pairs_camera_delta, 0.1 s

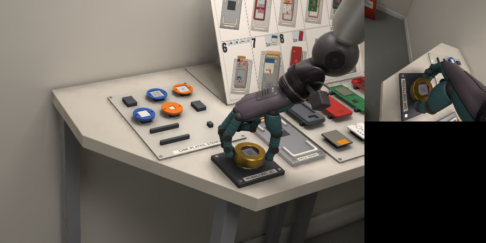R 123 55 1020, -9 85 52, -99 -13 4, 57, tips 15 9 125, 24 81 126, 6 79 125, -10 40 66, -22 39 60. Base. Camera 608, 9 -85 -53

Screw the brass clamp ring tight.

position x=+0 y=+1 z=+0 rotation rx=-0.5 ry=+4.7 rz=+2.9 grip=-5 thumb thumb_x=+0 thumb_y=+0 thumb_z=+0 index index_x=+0 index_y=-5 index_z=+0 middle middle_x=+0 middle_y=-3 middle_z=+0 ring ring_x=+0 ring_y=+0 ring_z=+0 little little_x=+0 little_y=+0 little_z=+0
